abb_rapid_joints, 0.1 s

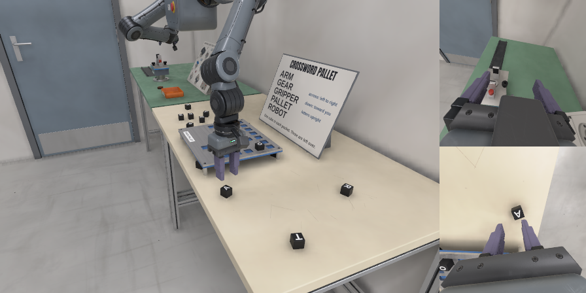R joints 8 91 -138 65 43 20 2, -129 -764 903, 0 0 -100, -97 -26 0, 38. L joints -66 -9 44 143 37 -49 36, 0 636 1108, 0 91 -42, 100 0 -1, 94. Torso joints 542. Base. Camera -383 -1396 1324, 31 84 -45, 94 -35 -2
T_ROB_R: MoveAbsJ [8.2,91.2,-137.8,64.8,42.7,20.4,1.8], vmax, fine, tool0;
T_ROB_R: g_MoveTo 37.7;
T_ROB_L: MoveAbsJ [-66.3,-8.7,44.2,143.4,36.7,-49.2,35.8], vmax, fine, tool0;
T_ROB_L: g_MoveTo 94.0;
Set_torso [542.4];
Set_base [0.0,0.0,0.0];

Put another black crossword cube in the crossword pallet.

T_ROB_R: MoveAbsJ [-9.9,82.3,-131.4,50.1,54.1,17.2,5.8], vmax, fine, tool0;
T_ROB_L: MoveAbsJ [-66.2,-8.9,44.5,143.4,36.3,-49.2,36.0], vmax, fine, tool0;
Set_base [0.0,0.1,0.0];
